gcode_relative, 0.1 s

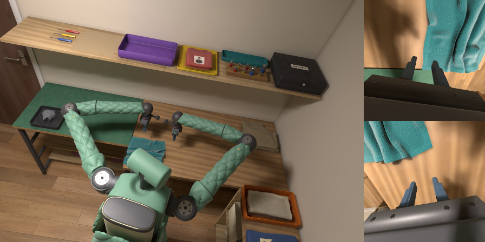R 640 -25 127, -5 -1 -100, 98 18 -5, 38. L 634 208 127, -5 0 -100, -100 -1 5, 37. Base. Camera -499 -187 1547, 68 8 -73, 27 -95 15

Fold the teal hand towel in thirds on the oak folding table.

T2 G91 G1 X0.0 Y0.0 Z0.0 A0.0 B0.0 C0.0 S36.1
M100 (base) 1.3 -6.0 2.0
